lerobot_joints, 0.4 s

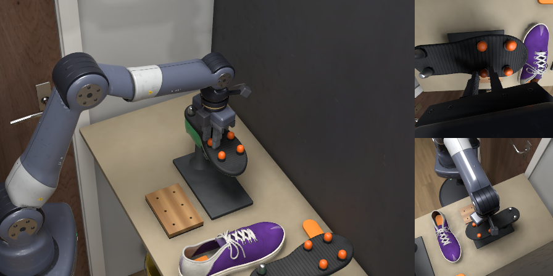R joints -25 36 64 0 80 167, 526 219 211, 0 0 -100, 61 -79 0, 25. Torso joints 553. Camera 377 -1030 1442, 8 71 -70, 100 -7 4
{"j1.pos": -25.0, "j2.pos": 35.6, "j3.pos": 64.2, "j4.pos": 0.1, "j5.pos": 80.3, "j6.pos": 167.3, "grip.pos": 22, "t1.pos": 553.0}

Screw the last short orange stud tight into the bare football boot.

{"j1.pos": -25.0, "j2.pos": 26.6, "j3.pos": 68.4, "j4.pos": 0.2, "j5.pos": 76.1, "j6.pos": 167.3, "grip.pos": 61, "t1.pos": 553.1}
